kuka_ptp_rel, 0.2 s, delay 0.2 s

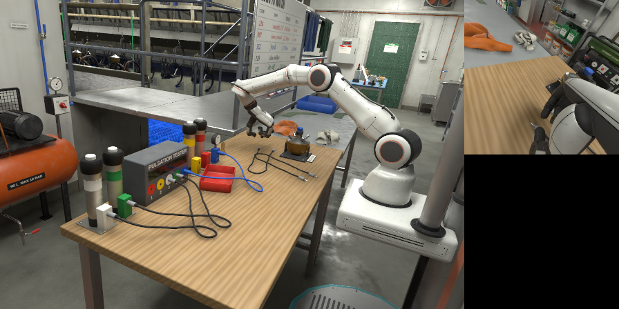R joints 17 52 58 -64 102 110, 678 -334 62, 18 -14 -97, -83 -55 -8, 9, tips 25 45 155, 25 89 156, 9 61 105, -14 57 94, -30 56 85. Torso joints 503. Base. Camera 130 1108 531, 40 -85 -35, -89 -46 8

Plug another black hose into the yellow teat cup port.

PTP_REL {A1 -0.27, A2 3.50, A3 -3.66, A4 -1.69, A5 4.00, A6 1.45}
GRIP(8.9)
